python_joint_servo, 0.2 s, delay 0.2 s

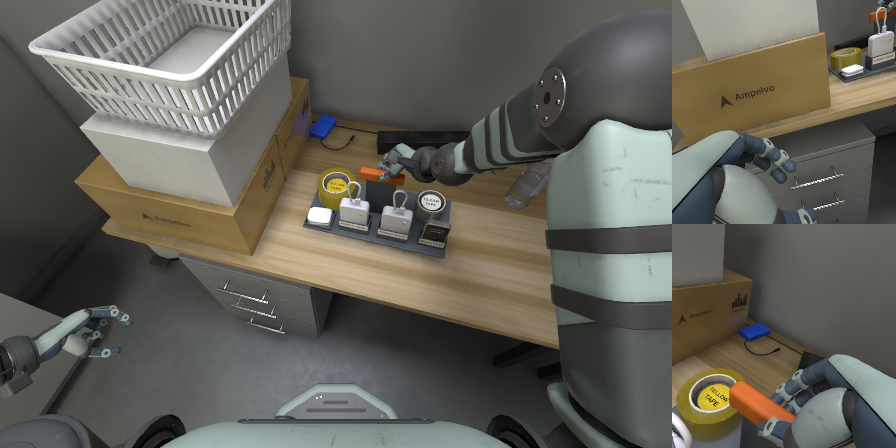R joints 130 -5 -6 101 -27 16 26, 597 -100 918, 8 54 -84, 99 -15 0, 11, tips 13 26 104, 17 51 105, 1 50 105, -11 49 102. L joints 70 120 71 118 15 -27 -79, 269 401 837, 0 -57 -82, -100 2 -1, 35, tips 13 -16 104, 20 -63 105, 5 -63 105, -8 -34 55. Torso joints 701. Base. Head 0 56. Camera 127 2 1422, 55 0 -83, 0 -100 0
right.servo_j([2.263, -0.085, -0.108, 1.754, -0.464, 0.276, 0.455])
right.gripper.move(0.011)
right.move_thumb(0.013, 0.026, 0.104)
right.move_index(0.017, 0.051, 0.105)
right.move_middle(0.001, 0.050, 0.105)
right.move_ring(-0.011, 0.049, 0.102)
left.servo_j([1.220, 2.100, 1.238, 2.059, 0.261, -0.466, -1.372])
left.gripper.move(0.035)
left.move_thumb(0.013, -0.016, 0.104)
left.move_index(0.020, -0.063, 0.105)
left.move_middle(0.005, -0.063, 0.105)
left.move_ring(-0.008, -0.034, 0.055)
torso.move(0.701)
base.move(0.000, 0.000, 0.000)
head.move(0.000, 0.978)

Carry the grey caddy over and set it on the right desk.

right.servo_j([2.397, -0.084, -0.111, 1.783, -0.469, 0.178, 0.488])
right.gripper.move(0.000)
right.move_thumb(0.021, 0.071, 0.071)
right.move_index(0.016, 0.023, 0.089)
right.move_middle(0.004, 0.033, 0.096)
right.move_ring(-0.009, 0.041, 0.099)
left.servo_j([1.220, 2.100, 1.234, 2.057, 0.258, -0.467, -1.374])
left.move_index(0.020, -0.064, 0.105)
left.move_middle(0.005, -0.064, 0.105)
head.move(0.002, 0.976)
